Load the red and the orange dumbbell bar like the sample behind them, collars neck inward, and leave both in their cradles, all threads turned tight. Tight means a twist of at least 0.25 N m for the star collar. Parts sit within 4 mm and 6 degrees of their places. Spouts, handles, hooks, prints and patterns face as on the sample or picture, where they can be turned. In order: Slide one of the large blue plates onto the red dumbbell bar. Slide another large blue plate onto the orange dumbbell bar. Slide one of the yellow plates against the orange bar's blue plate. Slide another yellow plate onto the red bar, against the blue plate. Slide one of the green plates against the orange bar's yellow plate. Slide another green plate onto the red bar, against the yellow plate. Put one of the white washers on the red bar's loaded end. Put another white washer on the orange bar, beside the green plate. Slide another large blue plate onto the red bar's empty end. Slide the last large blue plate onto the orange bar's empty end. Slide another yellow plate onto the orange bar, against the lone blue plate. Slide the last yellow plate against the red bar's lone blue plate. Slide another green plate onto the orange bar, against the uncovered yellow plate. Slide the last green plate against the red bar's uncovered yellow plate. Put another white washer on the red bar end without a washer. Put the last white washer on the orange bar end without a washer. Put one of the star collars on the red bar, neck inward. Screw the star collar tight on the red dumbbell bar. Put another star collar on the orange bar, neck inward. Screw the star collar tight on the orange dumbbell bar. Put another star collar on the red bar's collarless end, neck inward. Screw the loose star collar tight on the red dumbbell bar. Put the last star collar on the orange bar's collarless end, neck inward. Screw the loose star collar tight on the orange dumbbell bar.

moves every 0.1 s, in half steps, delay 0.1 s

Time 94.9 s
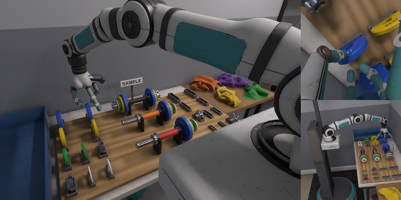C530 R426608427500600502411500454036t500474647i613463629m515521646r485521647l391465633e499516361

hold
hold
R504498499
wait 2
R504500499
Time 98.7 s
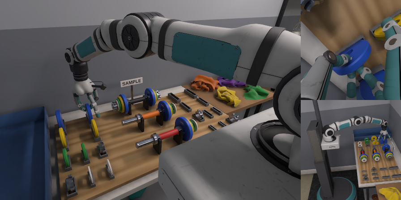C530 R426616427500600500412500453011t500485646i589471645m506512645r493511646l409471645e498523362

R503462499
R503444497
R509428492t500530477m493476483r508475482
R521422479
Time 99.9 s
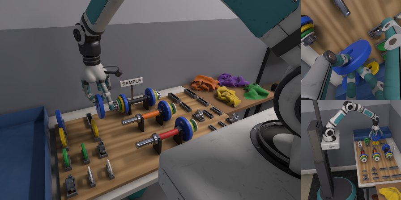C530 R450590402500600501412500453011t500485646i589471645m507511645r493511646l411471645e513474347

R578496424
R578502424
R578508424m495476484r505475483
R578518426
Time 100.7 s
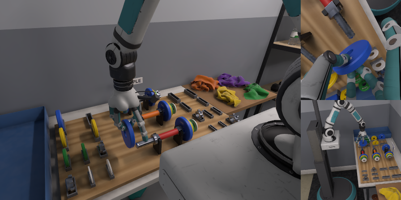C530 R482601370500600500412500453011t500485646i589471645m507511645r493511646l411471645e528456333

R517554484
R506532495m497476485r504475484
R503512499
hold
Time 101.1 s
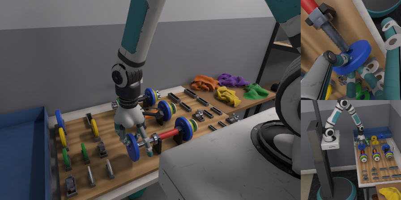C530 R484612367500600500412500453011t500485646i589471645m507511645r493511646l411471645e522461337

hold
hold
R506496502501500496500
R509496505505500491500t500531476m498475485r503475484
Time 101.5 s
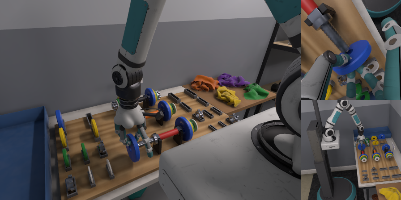C530 R485612367501600500412501453011t500485646i589471645m507511645r493511646l411471645e522461337

R509494505
R509494505
R511496504
R513496504
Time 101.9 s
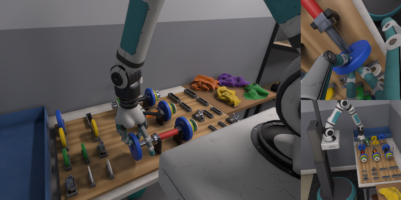C530 R486612369504600502412505453012t500485646i589471645m507511645r493511646l411471645e522462337

R519494508r502474484
R527496513
R535496517
R538494518
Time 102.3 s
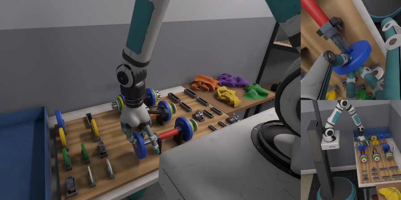C530 R491612371504600502412505453012t500485646i589471645m507511645r493511646l411471645e524461338

R538494518m499475485r501475485
R538496518
R535496517
R527496515
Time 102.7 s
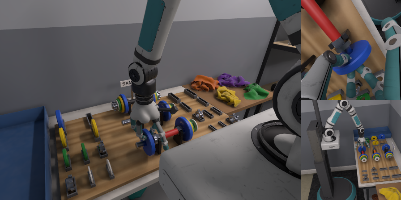C530 R499612375504600502412504453012t500485646i589471645m507511645r493511646l411471645e528460340

R515496507
hold
R503494499m500475486r500474485
hold
R504502499t500525483m497482489r503481489
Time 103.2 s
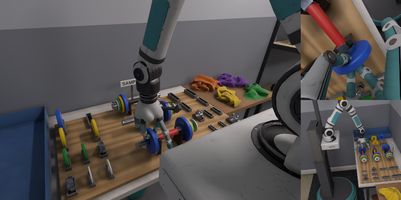C530 R501612377504600502412505453012t500484646i589471645m507511645r493511646l411471645e529460341

Rt500509495m499494497r501494497
R506500502t500499500m501500500r500501500
R506500502m501500500
Rt500499500m501500500r499500500
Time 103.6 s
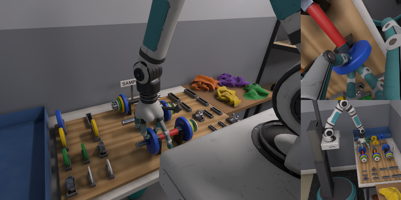C530 R502612377504600502412505453014t500483647i589471645m507512646r493512646l411471645e529460342

hold
Rt500497499i503499499m503502499r497502499l497499499
Rt500493499i510497495m506506499r493506499l490497495
R503500499t500491500i513496492m509509500r491509500l487496493
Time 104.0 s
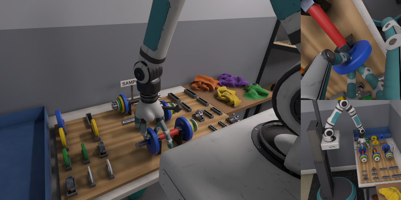C530 R502612377504600502412505453019t500481646i591471645m509514646r491514646l410470644e529460342

R503486499t500494501i513496492m506507501r493507501l487496492
R500472500i512496491m503504501r497504501l488496491
R482470505i511496492m500501501l490497492
R460474513502500501500i508497493l492498494
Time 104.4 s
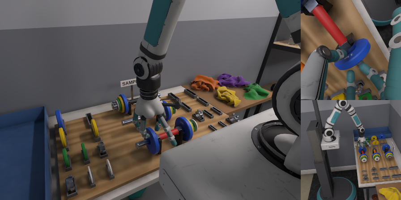C530 R501608377504600502412505453037t500474647i606466635m516521646r484521646l395466635e531458340

R432484523503500503500l494498495
R413494530503500503500i503499497
R404500531505500504500
R404500531506500506500
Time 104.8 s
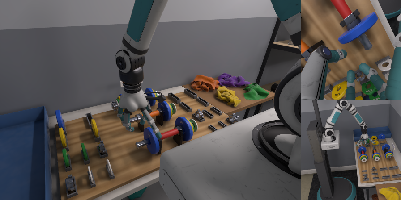C530 R485605383503600505412505453037t500473647i612463630m515521647r484521646l388463630e527460339

R405500529506500506500
R407500530506500506500
R405502529506500506500
R405500529506500506500
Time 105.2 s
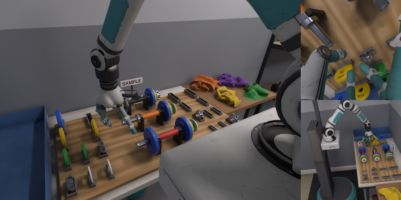C530 R463605390499600509412504453037t500473647i613463629m515521647r484521646l388463629e517467341

R405500529508500509500
R407500530508500509500
R406500532508500507500
R404500531508500507500
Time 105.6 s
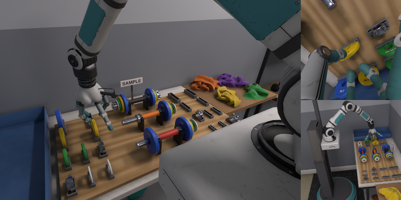C530 R441605397495599514411502454037t500473647i613463629m515521647r484521646l388463629e508476343

R405502529506500506500
R407502530506500506500
R407502530506500506500
R407500530506498506500
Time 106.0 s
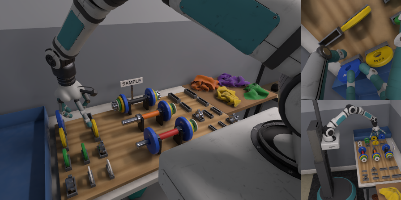C530 R419605404491598519411501454037t500473647i613463629m515521647r484521646l388463629e499489345

R416502526505498506500
R426504523505500506500
R444506518
R465510512
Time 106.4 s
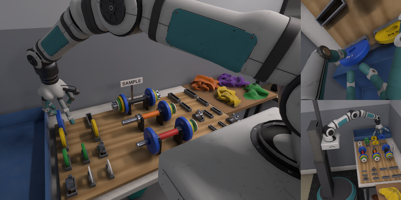C530 R401606410489597522411500454037t500473647i613463629m515521647r484521646l388463629e491507347

R483508507
R496504501
hold
hold
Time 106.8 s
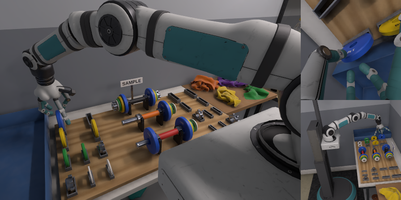C530 R397607411488597522411500454037t500473647i613463629m515521647r484521646l388463629e489517348

R502502501t500502500
R502516501t500505500m498497500r502498501
R502530501498500499500t500506500m497496500r502497501
R503534499t500506499m497496500r503496500
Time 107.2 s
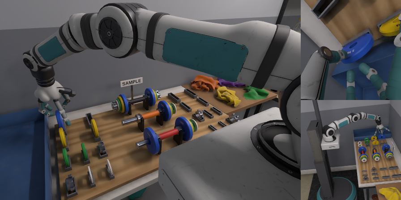C530 R397609411488597522411500453034t500476647i613463629m515520647r485521647l388463629e489518348

R503528499t500506500m497495500r504495500
R504518499t500506500m497495500r504495500
R504512499t500505500m497495500r503495500
Rt500500499m497495499r504495499
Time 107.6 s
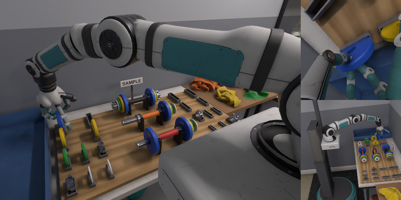C530 R397615412489597522411500453021t500483647i613463629m511515647r489516647l388463629e488524348

Rm498497499r504495499
Rm500500499r504495499
Rt500508496i499500501m497496497r502496497l500500501
Rt500521489i496502504m491487491r507488491l503501503
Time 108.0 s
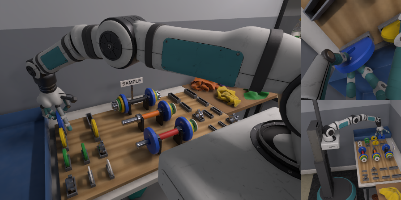C530 R397615411488597522411500453017t500481647i613463629m509513646r492512647l388463629e488524348

Rt500530480i494502505m485479484r513480483l506502505
Rt500531477i494502505m485478482r514478481l506502505
Ri494502505l506502505
Rt500529478i494502505m488478483r513477482l506502505
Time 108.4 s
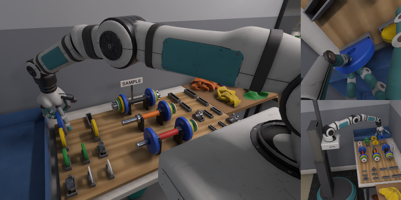C530 R397616412489597522411500453012t500485646i607465634m506512645r493512645l393465634e488524348

Ri494502505m489477483l506502505
Ri494502504r512477482l506502504
Ri494502504l506502504
Ri493502504l506502504
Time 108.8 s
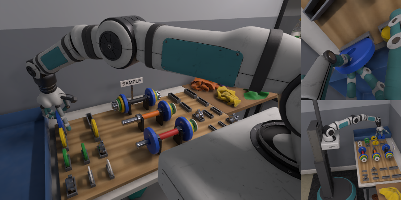C530 R397616411489597522411500453011t500485646i600467639m506512645r494512645l400467639e488524348

Ri493502504l507502504
hold
Ri495502502m490476482r511477482l504502502
Ri496501502l504502502
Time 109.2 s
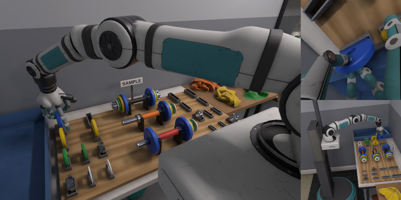C530 R397616412489597522411500453011t500485646i593470643m506512645r493512645l407469643e488524348

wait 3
Ri499501500r510476482l502500501
R503496497
hold
Rm491475482
hold
hold
R504492499r509476482
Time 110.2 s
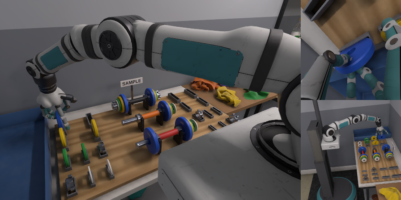C530 R397616411489597522411500454011t500485646i589471645m506511645r493511645l411471645e488524348

R504488499
R503476499
R503460499
R505446497m492475483r508476483
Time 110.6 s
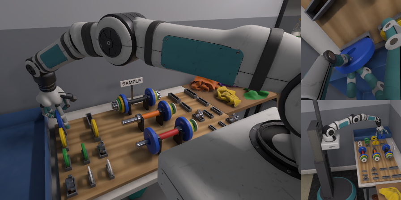C530 R397613411489597521411500454011t500485646i589471645m507511645r493511645l411471645e488523348

R511430497
R531420495
R555418492498500499500
R579432489
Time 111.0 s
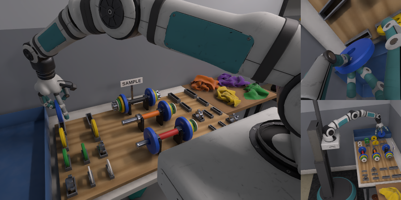C530 R401599411488597521412500453011t500485646i589471645m507511645r493511645l411471645e491509347

R592450487499500497500
R601468485499500497500m493475482r507476483
R605478486
R607486485496500499500
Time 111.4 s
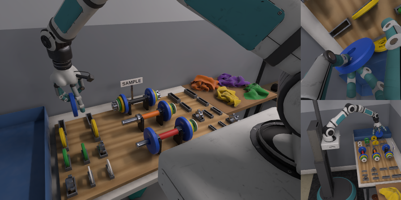C530 R422591408489597520412500453011t500485646i589471645m507511645r493511645l411471645e502485345

R609492486
R609502486499500497500r506476484
R607510485499500497500
R603526486497500497500
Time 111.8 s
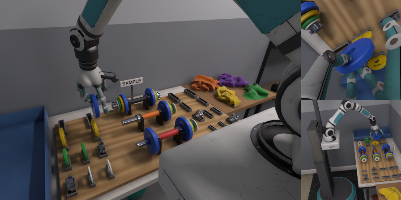C530 R445591405490598519412500453011t500485646i589471645m507511645r493511645l411471645e514470342

R596540486
R576558490
R555572492
R531564495m494474483r505476484
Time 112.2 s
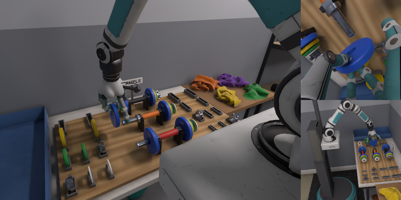C530 R464602402490598517412500453011t500485646i589471645m507511645r493511645l411471645e520467344

R514544496
R504518499
R503502499
R503494499498500499500
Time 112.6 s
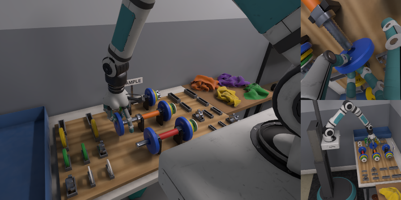C530 R466612402491598517412500453011t500485646i589471645m507511645r493511645l411471645e517471348

Rr504476485
hold
hold
hold
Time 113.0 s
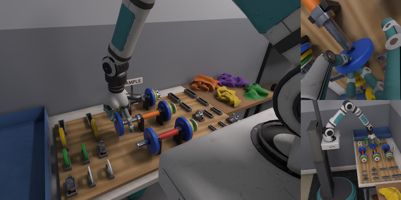C530 R466612402491598516412500453011t500484646i589471645m507511645r493511645l411471645e517471348

R503496499
R503498499m495474483r503476485
hold
hold
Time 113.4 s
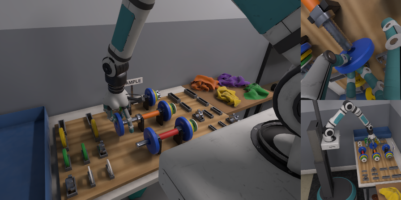C530 R466612402491598516412500453011t500484646i589471645m507511645r493511645l411471645e517472348

hold
R506494500503500497500
R510494501504500493500
R510496503
R511496504m496474483r502476486
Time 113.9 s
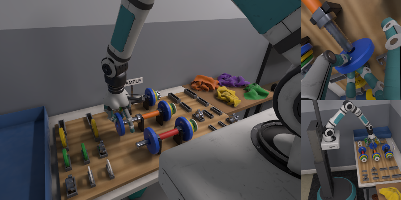C530 R467612402494598518412503453011t500484646i589471645m507511645r493511645l411471645e517472348

R513494504
R513494504
R519496508
R526496512
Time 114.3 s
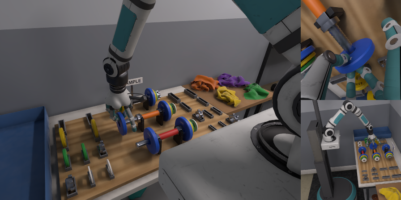C530 R469612403494598518412503453011t500484646i589471645m507511645r493511645l411471645e518471348

R533496516
R538496518
R540496519m497473483r502476486
R540496519
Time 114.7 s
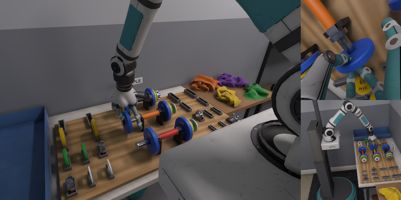C530 R475612407494598518412503453011t500484646i589471645m507511645r493511645l411471645e521471350

R535496515
R527496513
R517496507
hold
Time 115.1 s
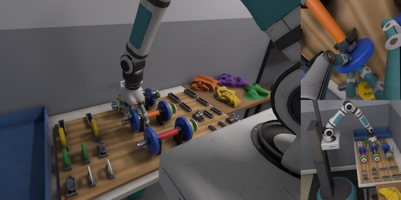C530 R482612410494598518412503453011t500484646i589471645m507510645r493510645l411471645e524470352

hold
Rm498474483r501477486
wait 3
R503498499r500477487
hold
hold
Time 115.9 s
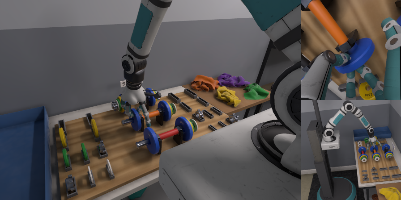C530 R483612411494598518412503453011t500484646i589471645m507510645r493510645l411471645e524470352

R504502501t500517490m498486492r502489494
R506502502t500501500m500499500r501500500
Rt500499500m501500500r499500500
Rm501500500r499500500
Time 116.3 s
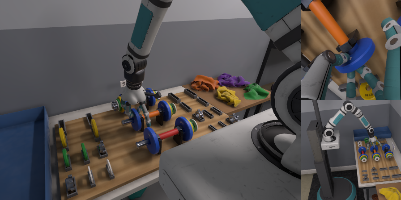C530 R483612411494598518412503453013t500483647i589471645m507511645r493512646l411471645e524470353

Rt500500499m501500499r499500499
Rt500500499i502499499m502501499r499501499l498500499
Rt500496500i503499499m504504500r496504500l497499499
R503500499t500493500i513496493m507507501r493508501l487496493
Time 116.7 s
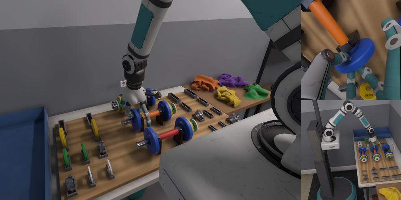C530 R483612411494598518412503453017t500481647i590471645m508513645r492513645l411471645e524470353

R503488499i516495491m506507501r494507501l487496492
R501476498t500498500i515495490m504504501r497504501l487496492
R487468496i511496491m501502501l489497492
R469470492498500499500i505498495l490497492
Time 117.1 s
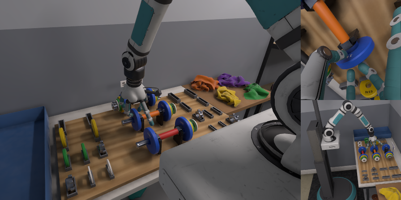C530 R483609411494598518412503453032t500475647i606466635m514519646r486519646l396466637e525468351

R441482488494500498500l493498494
R417494483490500497500
R406500479489500496500l497499497
R396502478488500498500t500520494
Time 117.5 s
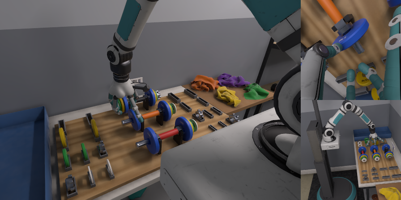C530 R470605409497599513411504454048t500453652i606466635m514520647r486519647l388464630e521470349

R388504476487500500500t500537491
R395510474485500500500t500523493
R416520480488500498500t500503499
R433526486492500500500t500496502
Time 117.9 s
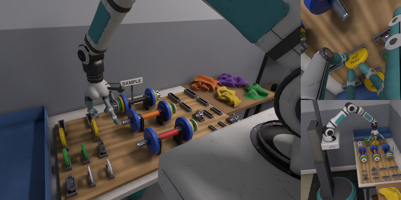C530 R447606403500600504411501453029t500481645i606466635m514520647r486519647l387463629e510480350

R461528492494500500500t500495502
R485526495
R498516499
R503506499
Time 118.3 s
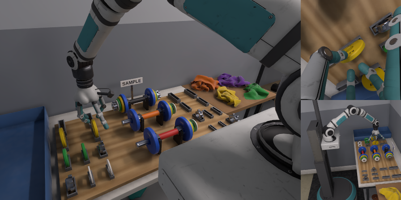C530 R439612402501600500411501453032t500476647i606466635m514520647r486519647l387463629e503489351

hold
hold
R502510501t500502500i507498494m499499500r501499500
R503522499t500505500m497496500r503496500
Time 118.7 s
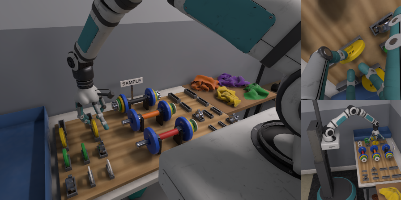C530 R439612402500600500411500453032t500476647i606466635m514520647r486519647l387463629e503489351

R504524499t500505500
R503518499t500505500m497496500r503496500
R503512499t500505500m497496500r503496500
R503508499t500505500m497496500r503496500
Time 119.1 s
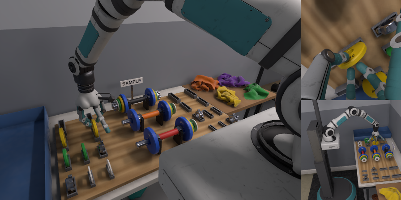C530 R439617402500600500411500453022t500482647i613464630m511516647r489515647l387463629e502492352

R502504501t500505500m497496500r503496500
Rm497495500r503495500
Rt500499500m497495500r503495500
Rt500502499m499498499r501498499
